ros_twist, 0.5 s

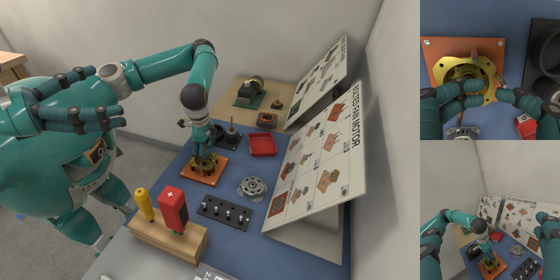R 386 -55 1213, 53 84 -9, 83 -54 -16, 126, tips 0 -75 146, 12 74 147, -12 74 147. L 446 206 858, 3 17 -98, 6 98 18, 13, tips 0 15 128, 12 -15 130, -12 -15 130. Base. Camera 697 -286 1387, -33 68 -66, 92 39 -6

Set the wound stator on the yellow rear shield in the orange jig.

right_twist: {linear: {x: 0.000, y: 0.000, z: 0.000}, angular: {x: 0.00, y: 0.00, z: 0.00}}
right_gripper: {position: 0.126}
right_thumb: {thumb_x: 0.000, thumb_y: 0.000, thumb_z: 0.000}
right_index: {index_x: 0.000, index_y: 0.000, index_z: 0.000}
right_middle: {middle_x: 0.000, middle_y: 0.000, middle_z: 0.000}
left_twist: {linear: {x: 0.000, y: 0.000, z: 0.032}, angular: {x: 0.00, y: 0.00, z: 0.00}}
left_gripper: {position: 0.015}
left_thumb: {thumb_x: 0.000, thumb_y: 0.003, thumb_z: 0.003}
left_index: {index_x: 0.000, index_y: -0.001, index_z: 0.003}
left_middle: {middle_x: 0.000, middle_y: -0.003, middle_z: 0.001}
cmd_vel: {linear: {x: 0.000, y: 0.000}, angular: {z: 0.000}}
